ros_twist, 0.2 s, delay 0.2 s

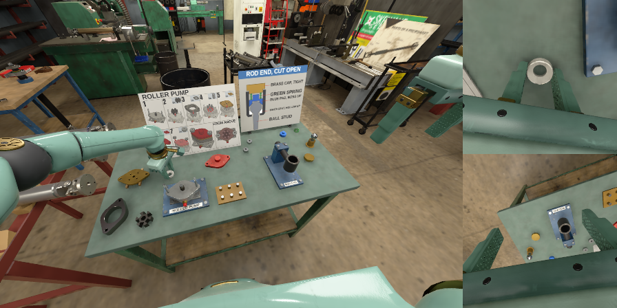R 300 -367 386, 0 0 -100, 0 100 0, 110. L 561 202 18, 0 0 -100, -94 34 0, 34. Base. Camera 127 -11 568, 67 -10 -73, -14 -99 0

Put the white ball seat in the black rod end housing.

right_twist: {linear: {x: 0.000, y: -0.002, z: -0.090}, angular: {x: -0.01, y: -0.04, z: -0.01}}
right_gripper: {position: 0.110}
left_twist: {linear: {x: 0.042, y: -0.128, z: 0.149}, angular: {x: 0.03, y: -0.01, z: -0.16}}
left_gripper: {position: 0.022}
cmd_vel: {linear: {x: 0.000, y: 0.000}, angular: {z: 0.00}}
